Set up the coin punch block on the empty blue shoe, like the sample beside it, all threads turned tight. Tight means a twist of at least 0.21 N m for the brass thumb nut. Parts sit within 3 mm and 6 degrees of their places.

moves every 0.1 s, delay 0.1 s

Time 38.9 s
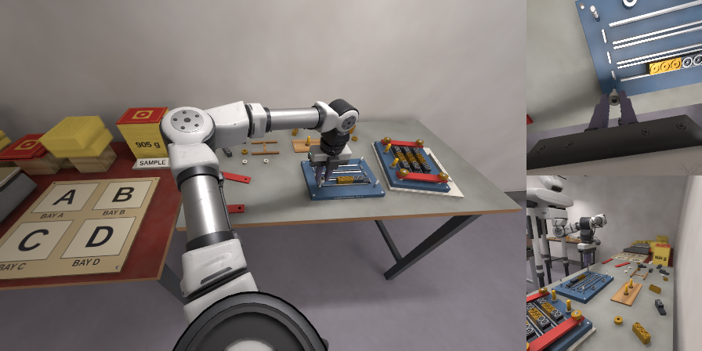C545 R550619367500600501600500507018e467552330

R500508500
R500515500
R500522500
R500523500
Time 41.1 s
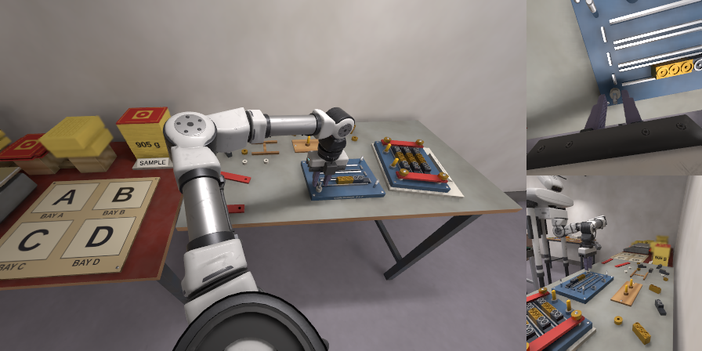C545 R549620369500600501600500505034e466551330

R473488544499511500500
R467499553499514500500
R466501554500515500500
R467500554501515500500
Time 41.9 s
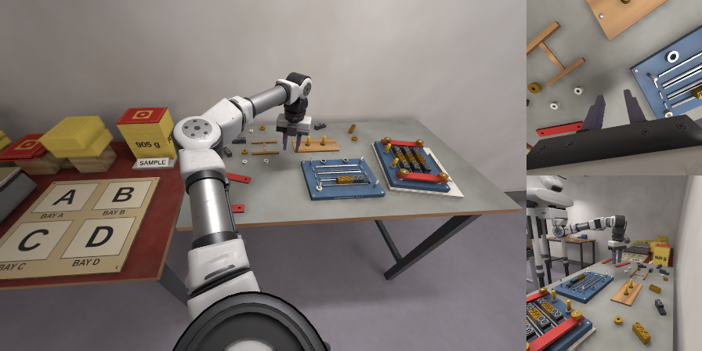C545 R526615406501600500596499471034e471558333

R483501529501506501500
R492500516
R497500506
hold
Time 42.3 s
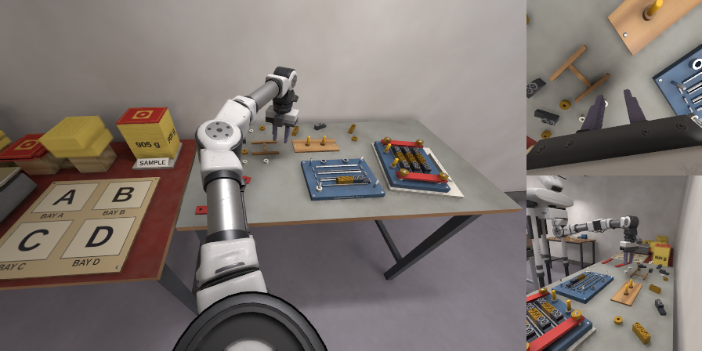C545 R518615418500600500593500463034e479561336

R500500500500500500500
hold
hold
B501500500
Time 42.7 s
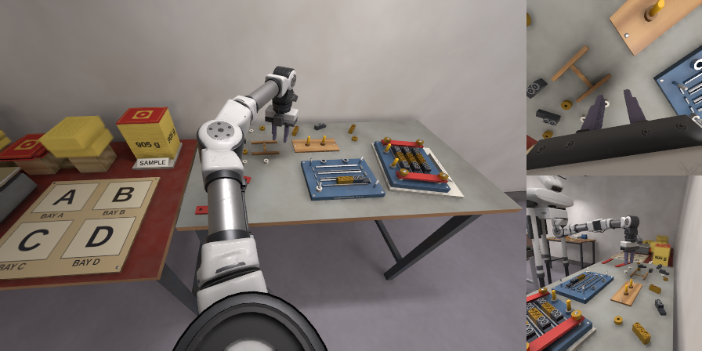C545 R518615418500600500593500463034e479561336

B506496500
B517489500
B530480500
B541473500
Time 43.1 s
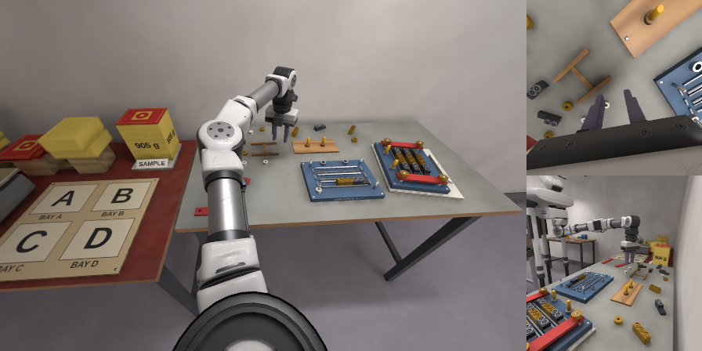C544 R518614419500600500593500463034e479561337

B549468500
B553465499
B554465499
B550467500
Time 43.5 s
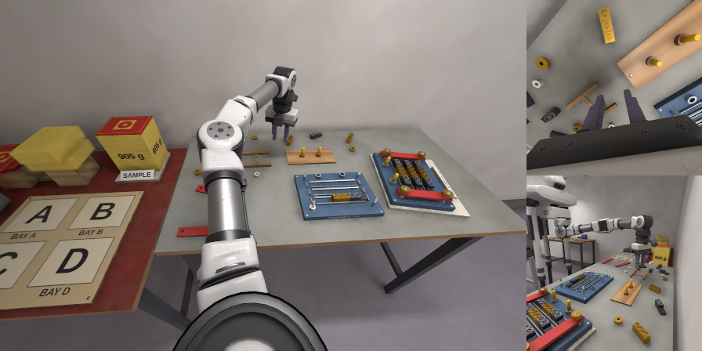C545 R518615418500600500593500463034e479561336

B544472500
B534478500
B522486500
B509494500
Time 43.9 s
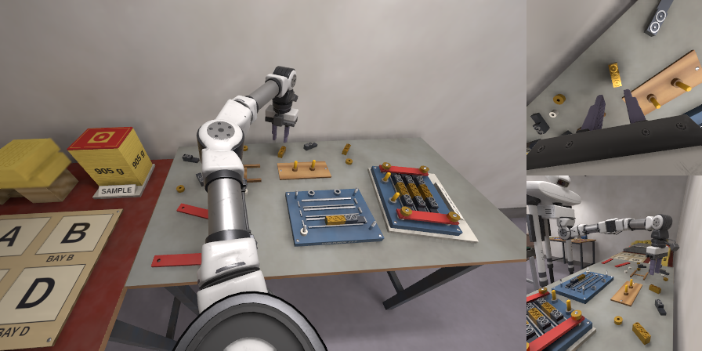C545 R518615418500600500593500463034e479561336

hold
hold
hold
hold
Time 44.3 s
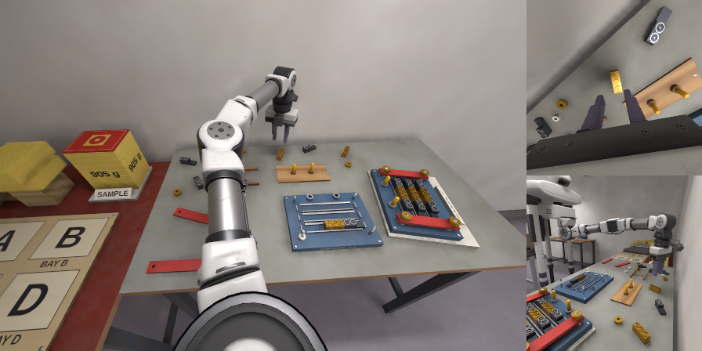C545 R518615418500600500593500463034e479561336

hold
hold
R502515500
R505530500
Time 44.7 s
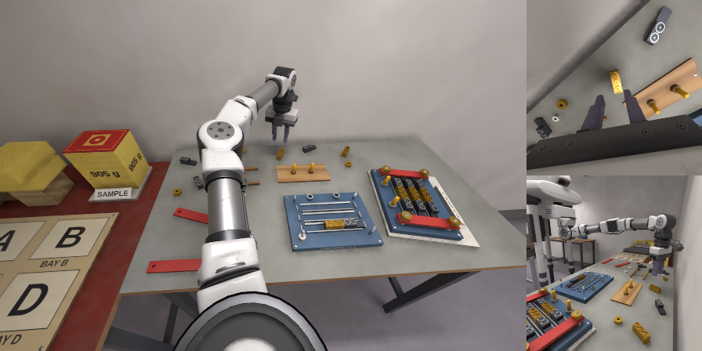C545 R518615418500600500593500463034e479562336

R505539500500501500500
R503536501
R501528500
R501520500
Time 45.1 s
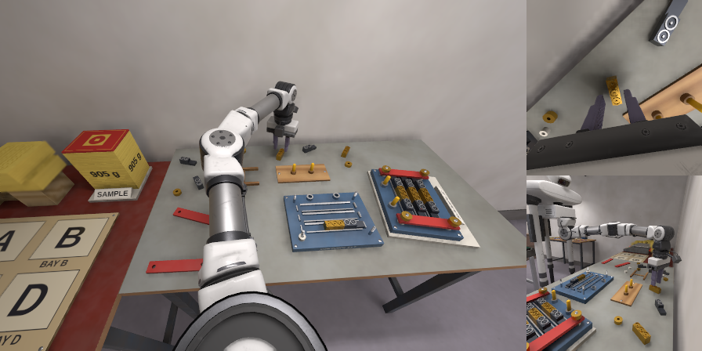C545 R520630418500600500592500462034e479569337

R500510500
hold
hold
R500499500500500500479
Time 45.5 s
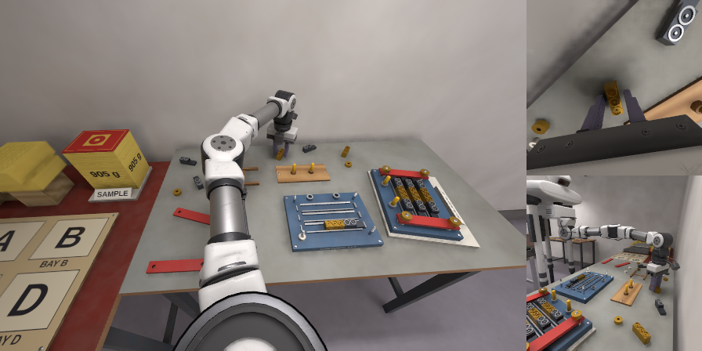C545 R520633418500600500592500462034e479570337

hold
hold
hold
hold
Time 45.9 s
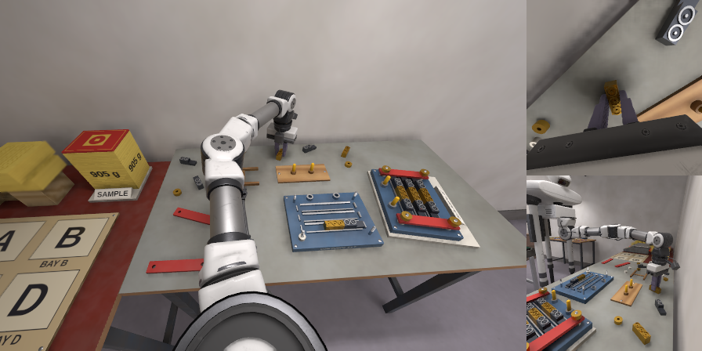C545 R520633418500600500592500462019e479570337

hold
R500500500500500500492
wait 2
R500488500
R501475499500501500500
R504458492500505500500
R508451481500511500500
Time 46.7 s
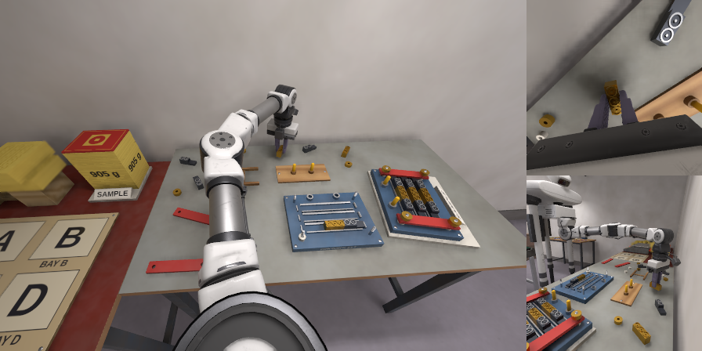C545 R520627418500600500592500461019e479568337

R514457465500517500500
R520472451500520500500
R524487442500522500500
R525495439500524500500
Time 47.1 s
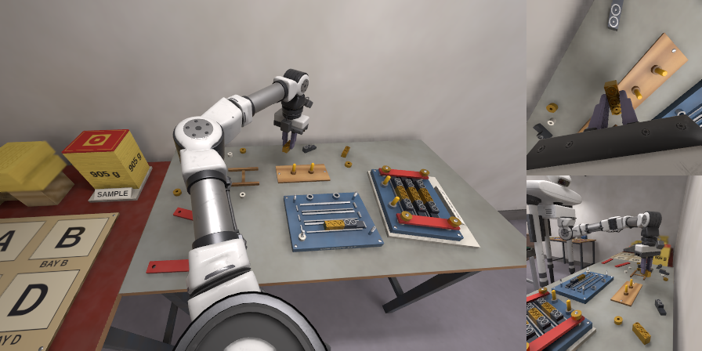C545 R527612403500600501580501440019e470558333

R525500438499526500500
R525500438499526500500
R526500439499526500500
R526500439499526500500
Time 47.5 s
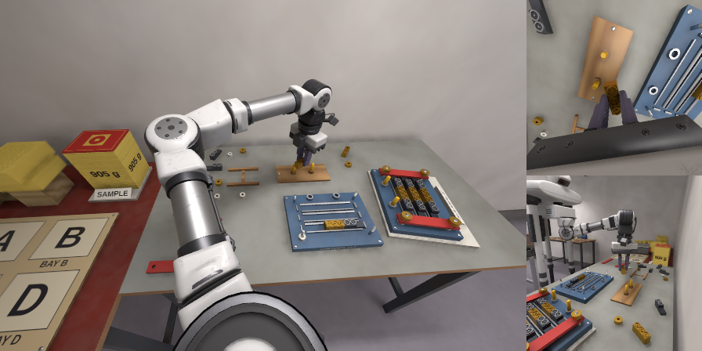C545 R537612378500600501554501416019e461554328

R526501439499525500500
R526501439500524500500
R526500440500522500500
R524501443499519500500
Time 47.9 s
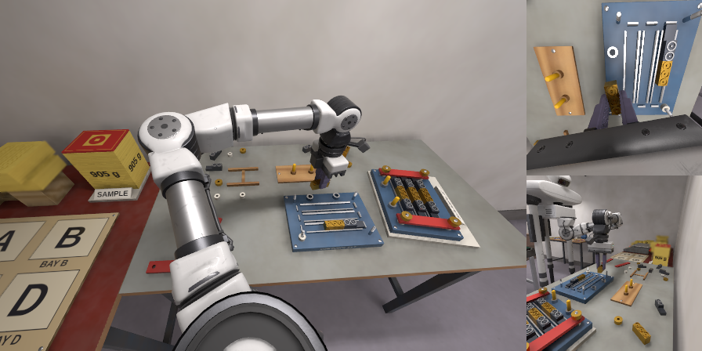C545 R547612354500600501523501403019e459552327

R518508459499513500500
R510515476499508500500
R505513490
hold
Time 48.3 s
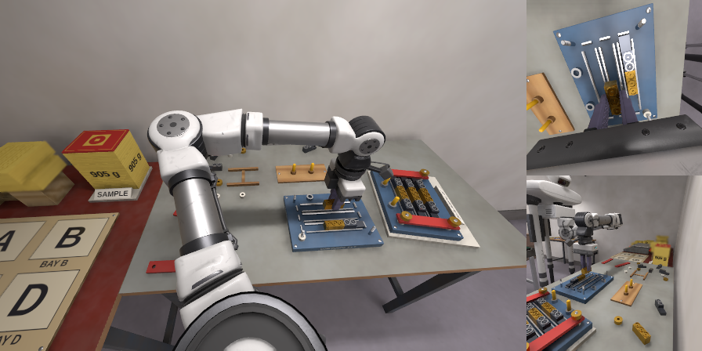C545 R553616339499600500506500400019e463553329

hold
hold
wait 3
R500507500
R500515501500500499500
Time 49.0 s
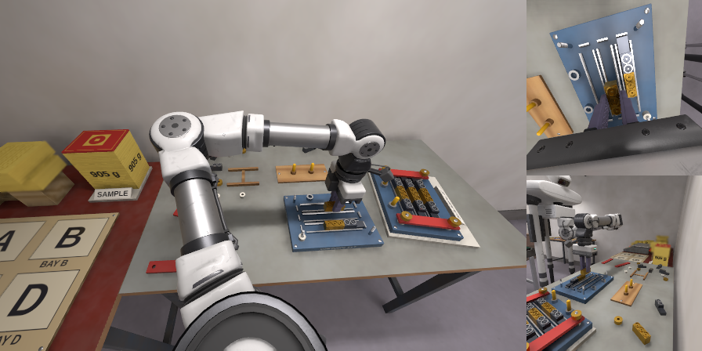C545 R554618339500600500506500400019e463554329

R500517500
R500514501
R500513500
R500513500
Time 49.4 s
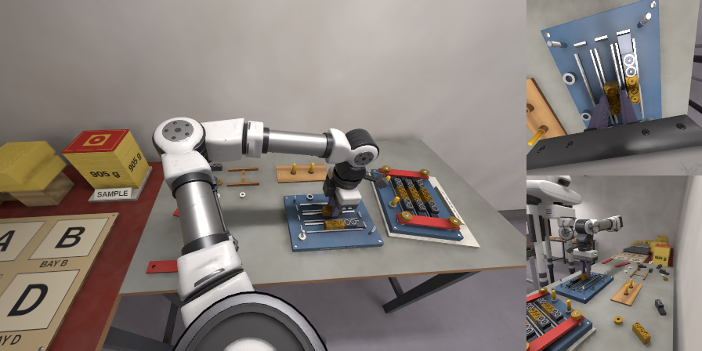C545 R554624339500600500506500400019e463556330

R500512500
R500510499
hold
R500501500
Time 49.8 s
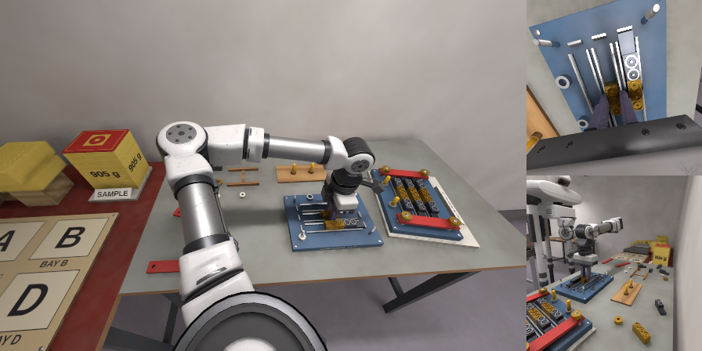C545 R554628339500600500506500400019e463559330

hold
hold
R500501500500500500510
R500501500500500500508
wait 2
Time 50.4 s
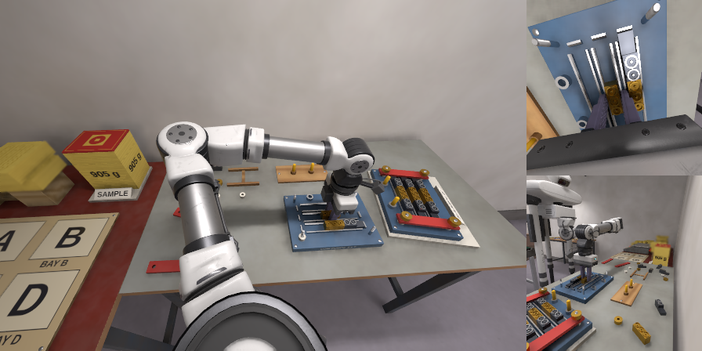C545 R554629339500600500506500400029e463559330

hold
hold
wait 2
R500487500
R497474501500500500507
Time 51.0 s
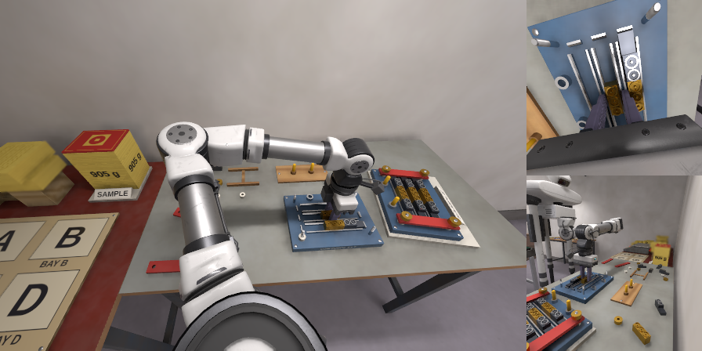C545 R554629339500600500506500400027e463558330

R485466508500501500500
R469469516
R454480525500502500500
R444492530500503500500e458505475
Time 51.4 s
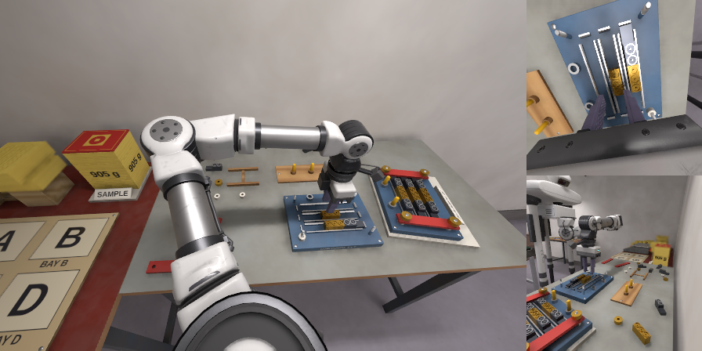C545 R548617342501600500505500400034e457554326

R440499532500504501500e458511474
R440500532500504501500
R440500532500503500500
R440500532500503500500
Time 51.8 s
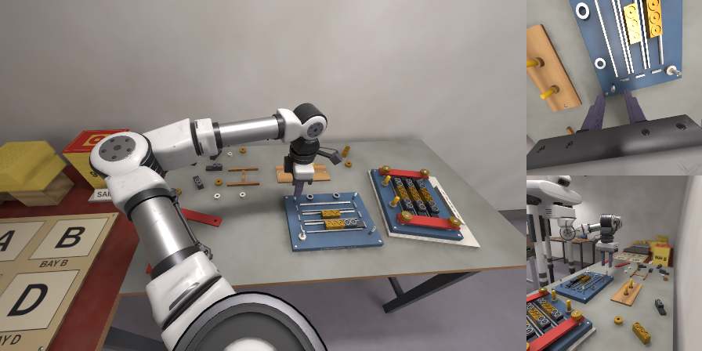C545 R524615354500600500500500400034e441557316

R439500532500504501500
R440500532500505501500
R440500532501504500500
R440500532501504500500
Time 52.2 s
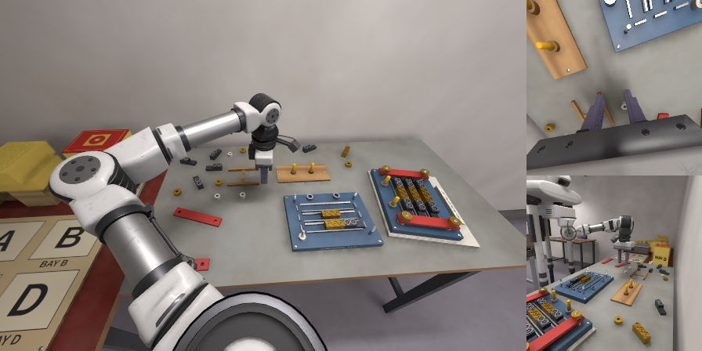C545 R500615368500600500495500400034e431560307

R440500532500504501500
R440500533500505501500
R441500533500504500500
R440500532501504500500
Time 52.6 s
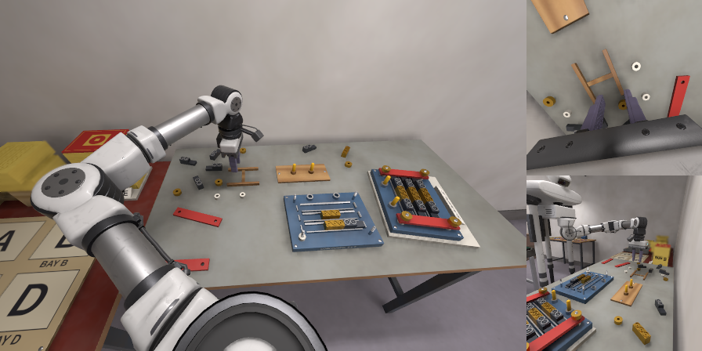C545 R475615381500600500489500401034e427562303

R440500532501504501500
R440500533501504501500
R441500534500504500500
R441502533501504500500
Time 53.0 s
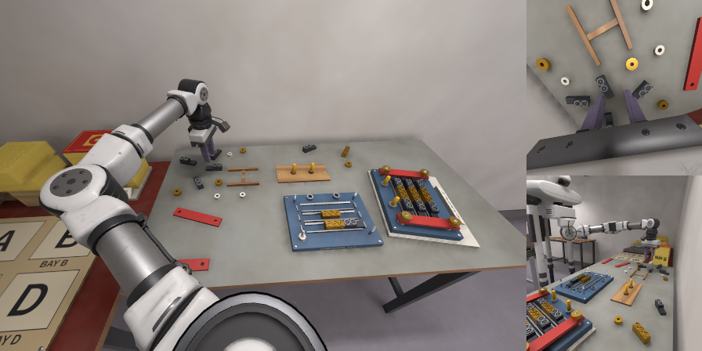C545 R450615393500600500483500401034e429564305

R446509531501503501500
R452518528501502501500
R467525520500502501500
R481528512
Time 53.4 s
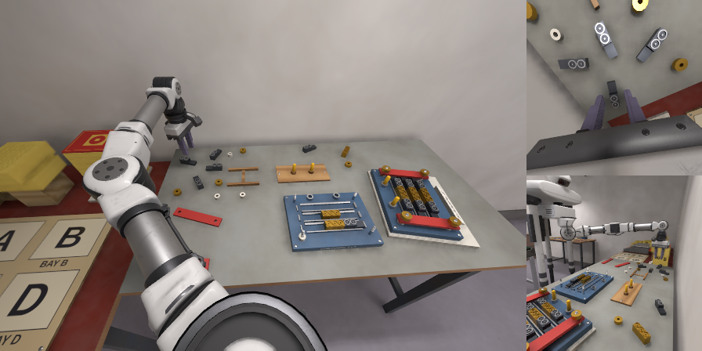C545 R428618405501600500479500402034e438567315

R494520506501501501500
R499509503
hold
hold
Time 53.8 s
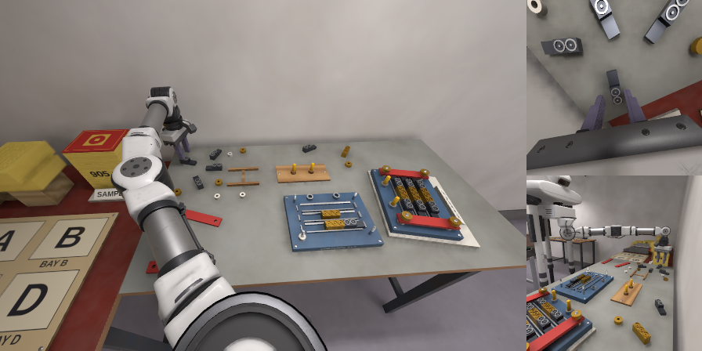C545 R423626408500600500478500403034e442571319

R499508499
R498515498500501500500
R499518498
R500515500
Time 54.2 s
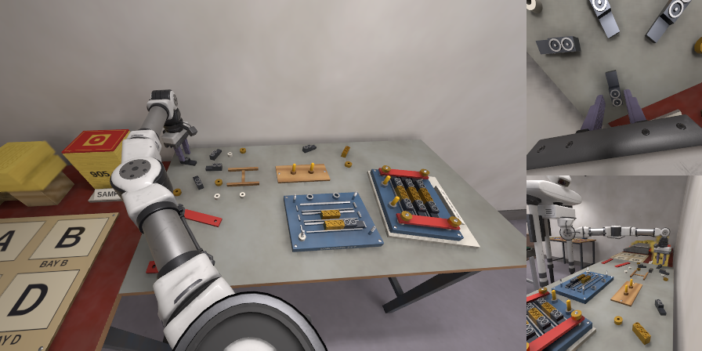C545 R422630408500600500477500403034e441573319

R501509500
R501504500
hold
R500500500500500500479
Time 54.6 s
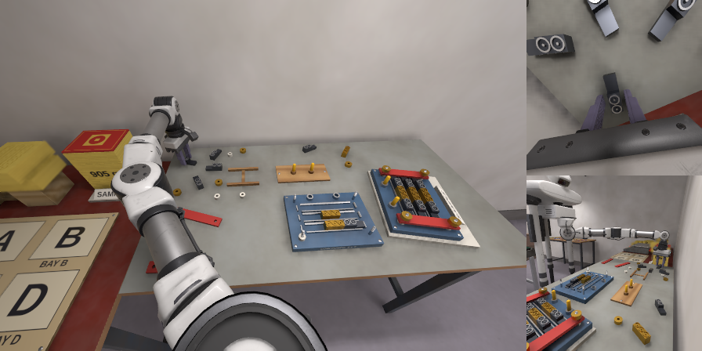C545 R422633408500600500477500403034e441574318

hold
hold
hold
hold
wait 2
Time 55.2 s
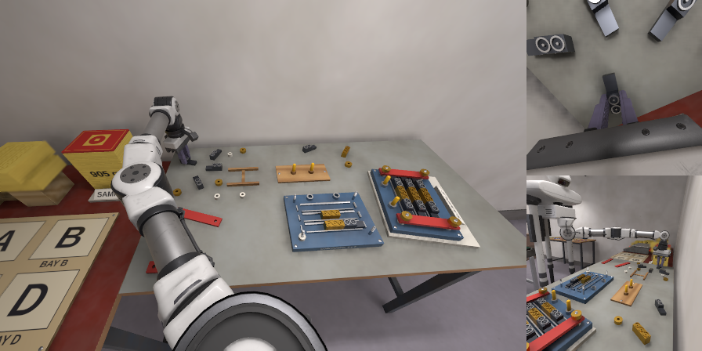C545 R422633408500600500477500403019e441574318

hold
R500500500500500500492
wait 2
R500488500
R502474499
R509456495500499500500
R520449490
R536457482500498500500
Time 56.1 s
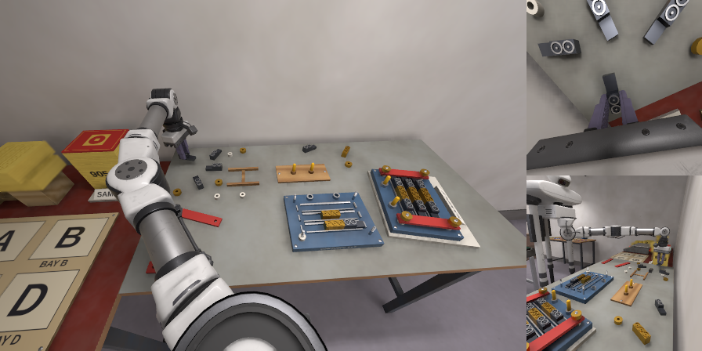C545 R424624407500600500477500403019e440570317

R550474476500497500500
R559489471500497500500
R562496470499497499500
R562499470499496499500
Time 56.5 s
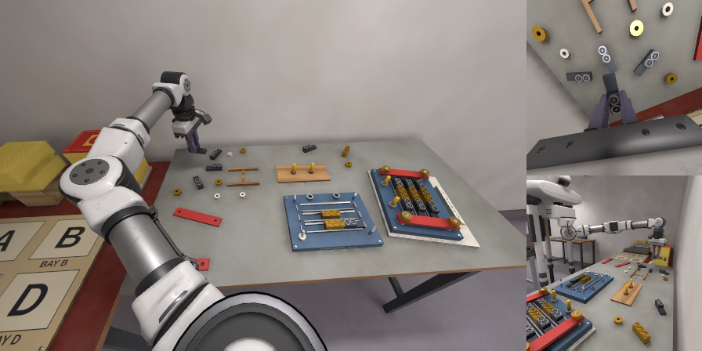C545 R442612399499600501481501402019e432562308

R562500471499496499500
R562500470500496499500
R563500470500496499500
R563500471500496500500
